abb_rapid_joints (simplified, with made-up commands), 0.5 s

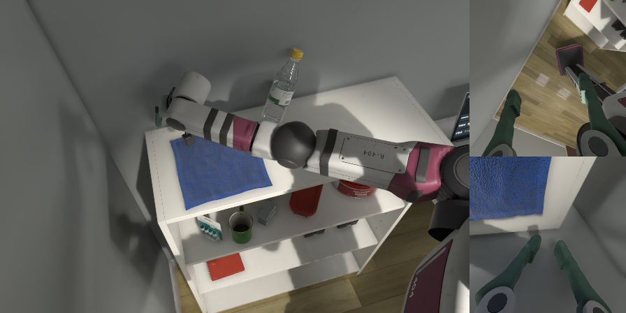R joints 77 14 22 4 -64 64, 734 -270 1132, 57 -14 -81, 70 59 40, 25. L joints 15 136 116 -42 85 -158, 271 288 1315, 0 0 -100, 0 -100 0, 100. Torso joints 876. Camera 281 205 1802, 29 -53 -80, -90 -43 -4
T_ROB_R: MoveAbsJ [76.8,13.7,22.2,4.2,-63.8,63.9], v10, fine, tool0;
T_ROB_R: g_MoveTo 25.1;
T_ROB_L: MoveAbsJ [14.9,136.1,115.6,-41.9,85.3,-158.2], v10, fine, tool0;
T_ROB_L: g_MoveTo 100.0;
Set_torso [875.5];

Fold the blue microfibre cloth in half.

T_ROB_R: MoveAbsJ [74.6,13.6,27.5,4.5,-66.6,62.0], v50, fine, tool0;
T_ROB_R: g_MoveTo 28.1;
